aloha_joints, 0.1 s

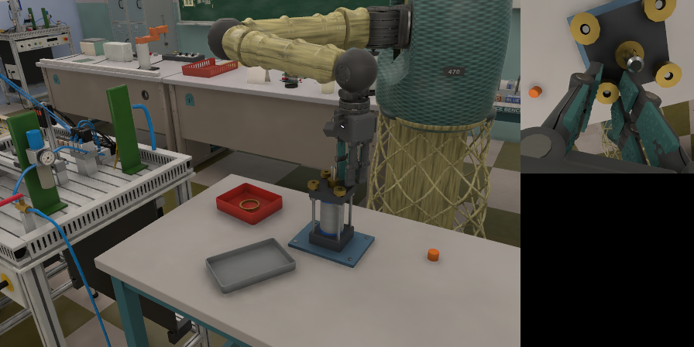R joints 94 58 85 111 -89 -87 -72, 696 -285 180, 0 0 -100, -83 -56 0, 22. Torso joints 667. Base. Camera 1600 -280 607, -88 -21 -43, -21 98 -5
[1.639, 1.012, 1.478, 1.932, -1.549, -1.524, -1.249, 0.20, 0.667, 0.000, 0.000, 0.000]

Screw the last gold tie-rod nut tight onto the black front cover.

[1.636, 1.011, 1.478, 1.936, -1.552, -1.521, -0.795, 0.09, 0.670, 0.000, 0.000, 0.001]
